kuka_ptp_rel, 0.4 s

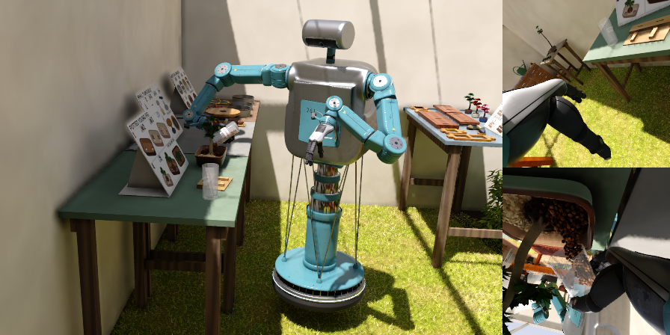R joints 82 90 -120 82 -15 91 -112, 280 -392 126, 17 94 31, -39 35 -85, 52, tips 15 12 124, 21 78 125, 4 79 125. L joints 47 28 -55 139 20 -115 67, 395 109 121, 0 0 -100, -100 0 0, 96, tips 15 12 123, 21 -106 124, 4 -106 125. Torso joints 300. Base. Camera 2160 906 678, -81 -50 -30, -53 84 4

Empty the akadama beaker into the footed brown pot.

R: PTP_REL {A1 -0.32, A2 -0.26, A3 0.15, A4 0.55, A5 1.18, A6 1.56, A7 3.39}
R: GRIP(36.8)
